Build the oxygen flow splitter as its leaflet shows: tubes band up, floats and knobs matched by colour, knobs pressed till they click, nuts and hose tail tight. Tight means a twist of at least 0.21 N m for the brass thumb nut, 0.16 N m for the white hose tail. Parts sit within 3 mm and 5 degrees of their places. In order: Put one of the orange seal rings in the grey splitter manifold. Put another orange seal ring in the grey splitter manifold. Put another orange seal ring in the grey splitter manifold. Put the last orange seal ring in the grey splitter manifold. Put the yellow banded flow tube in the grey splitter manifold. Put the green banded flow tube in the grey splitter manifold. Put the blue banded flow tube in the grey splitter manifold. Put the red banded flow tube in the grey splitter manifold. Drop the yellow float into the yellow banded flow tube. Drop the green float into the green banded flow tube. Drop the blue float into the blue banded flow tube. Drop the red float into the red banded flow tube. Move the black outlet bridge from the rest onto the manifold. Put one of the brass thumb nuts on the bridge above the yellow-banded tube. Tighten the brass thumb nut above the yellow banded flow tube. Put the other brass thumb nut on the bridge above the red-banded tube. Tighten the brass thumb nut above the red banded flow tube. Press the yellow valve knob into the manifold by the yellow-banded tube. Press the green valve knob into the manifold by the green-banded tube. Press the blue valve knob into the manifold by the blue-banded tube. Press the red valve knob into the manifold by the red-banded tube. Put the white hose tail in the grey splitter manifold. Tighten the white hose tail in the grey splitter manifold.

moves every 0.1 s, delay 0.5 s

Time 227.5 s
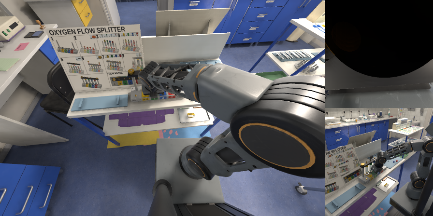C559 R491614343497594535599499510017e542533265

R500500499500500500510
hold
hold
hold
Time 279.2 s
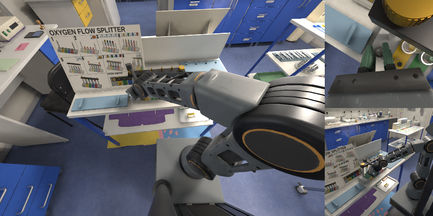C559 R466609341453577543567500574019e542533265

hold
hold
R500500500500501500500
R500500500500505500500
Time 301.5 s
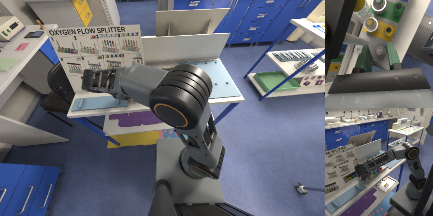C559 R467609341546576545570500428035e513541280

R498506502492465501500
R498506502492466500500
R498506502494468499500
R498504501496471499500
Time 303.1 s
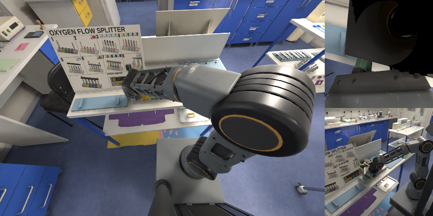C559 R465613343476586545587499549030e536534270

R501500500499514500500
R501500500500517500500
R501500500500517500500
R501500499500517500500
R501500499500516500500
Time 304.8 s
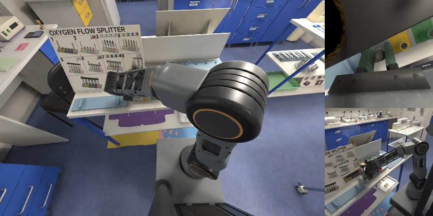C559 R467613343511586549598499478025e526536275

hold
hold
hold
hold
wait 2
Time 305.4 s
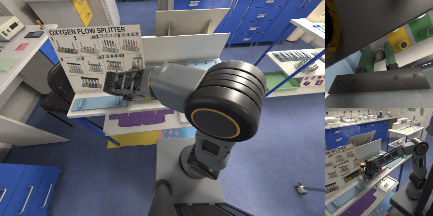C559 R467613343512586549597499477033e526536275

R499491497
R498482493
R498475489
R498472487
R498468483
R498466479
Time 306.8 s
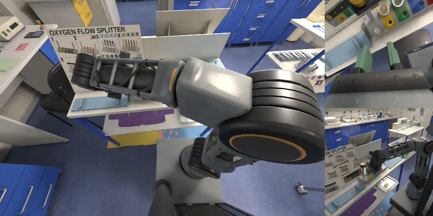C559 R465584324512586549597500477035e537533267

R500493494
R500498498
hold
hold
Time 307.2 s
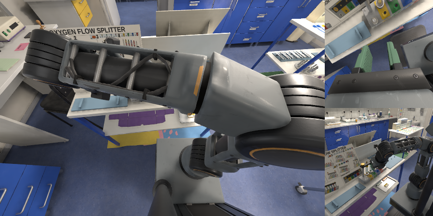C559 R465570313512586549597500477035e540533265

hold
hold
hold
hold
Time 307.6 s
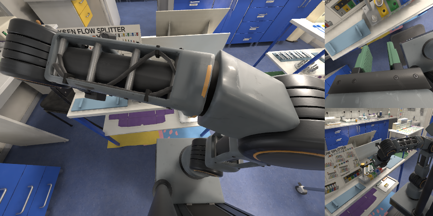C559 R465568312512586549597500477035e540533265

hold
hold
hold
hold
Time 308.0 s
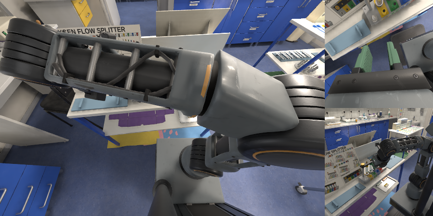C559 R465568312512586549597500477035e540533265

hold
hold
hold
hold
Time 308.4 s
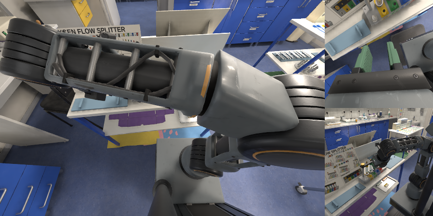C559 R465568312512586549597500477035e540533265

done
